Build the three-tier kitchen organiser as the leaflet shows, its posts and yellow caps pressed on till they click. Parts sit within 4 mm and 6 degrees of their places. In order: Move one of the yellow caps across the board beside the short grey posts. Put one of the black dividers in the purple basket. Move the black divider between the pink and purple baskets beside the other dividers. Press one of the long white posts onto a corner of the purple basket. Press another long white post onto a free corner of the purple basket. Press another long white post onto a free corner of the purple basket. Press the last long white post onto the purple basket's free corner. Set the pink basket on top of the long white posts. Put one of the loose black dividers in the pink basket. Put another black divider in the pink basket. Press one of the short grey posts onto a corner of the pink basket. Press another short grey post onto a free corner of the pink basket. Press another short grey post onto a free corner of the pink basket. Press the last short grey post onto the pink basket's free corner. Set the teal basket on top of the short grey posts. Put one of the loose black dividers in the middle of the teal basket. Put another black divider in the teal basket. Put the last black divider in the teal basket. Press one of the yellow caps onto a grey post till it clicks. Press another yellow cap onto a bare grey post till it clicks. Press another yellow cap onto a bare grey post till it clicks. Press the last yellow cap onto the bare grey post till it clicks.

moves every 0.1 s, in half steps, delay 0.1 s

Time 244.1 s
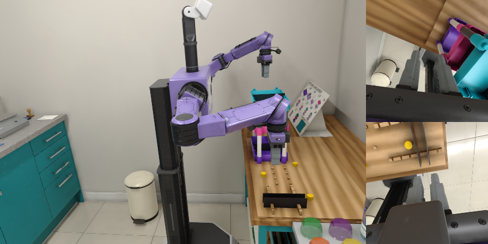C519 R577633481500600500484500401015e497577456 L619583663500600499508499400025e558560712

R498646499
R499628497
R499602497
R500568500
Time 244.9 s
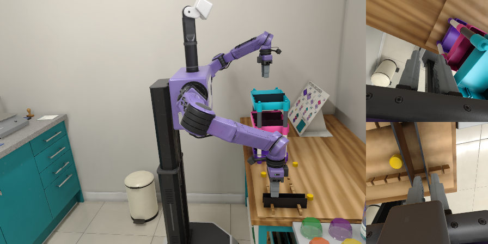C519 R576662480500600500485500401015e506569455 L619584663500600499508499400025e558560712

hold
R500520500
R500538500
R500552500
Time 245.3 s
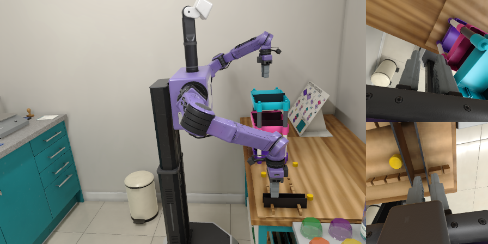C519 R576664481500600500484500401015e508568455 L619583663500600499508499400025e558560712

R501550498
R503534499
hold
hold
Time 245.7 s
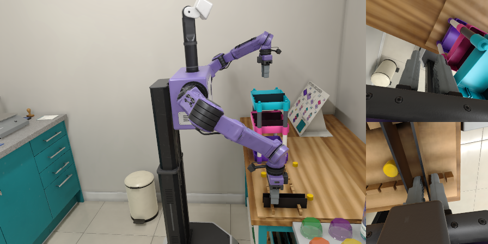C519 R577671480500600500485500401015e514566456 L619584663500600499508499400025e558560712

R497500501500500500485
hold
hold
R500500500
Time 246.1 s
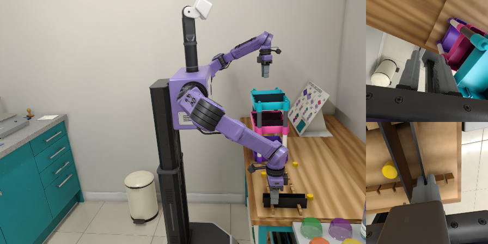C519 R577672481500600500485500401002e514566456 L619583663500600499508499400025e558560712

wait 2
R500474500
R500446504
R505416525
R507400554
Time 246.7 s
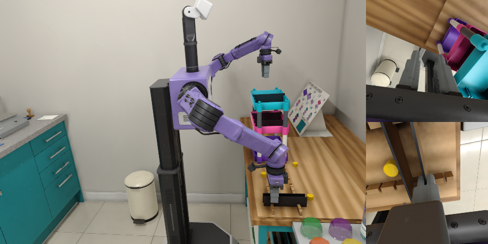C519 R577667481500600500484500401002e509567456 L619584663500600499508499400025e558560712

R513394582e509470505
R516396597e531448510
R517400607e552436517
R518402610
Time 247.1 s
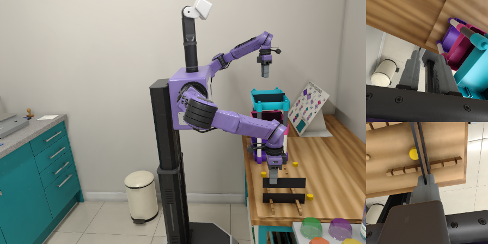C519 R579650493500600500484500401002e512560457 L618583663500600499508499400025e558561712

R518402610
R516404609
R517404612e562416549
R517402612e558418556
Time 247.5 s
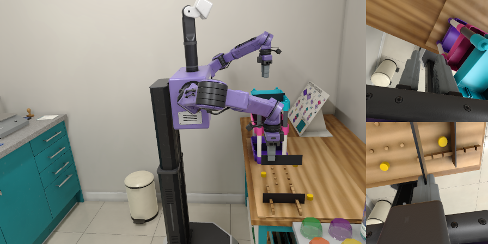C519 R581634511500600499484499401002e523546463 L619583663500600499508500400025e558560712

R519402612e555420562
R519402612e551422566
R517402612e545426572
R517402612e541432575
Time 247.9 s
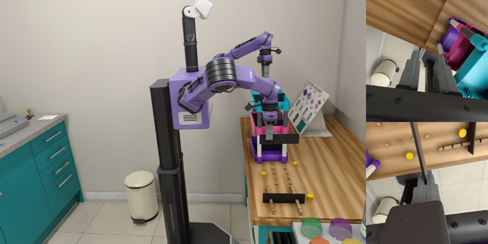C519 R584618529500600499484499401002e531533473 L619583663500600499508500400025e558560712

R517402612e537436579
R519402612e533440582
R519402612e529446584
R519402612e526450587
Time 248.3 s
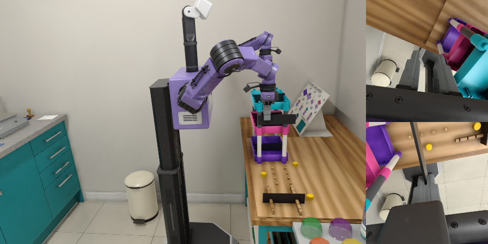C519 R587603546500600499484499401002e537522486 L619584663500600499508500400025e558560712

R517402612e523456588
R518404610500498500500e521460591
R516404609e519466595
R517408612e518470596
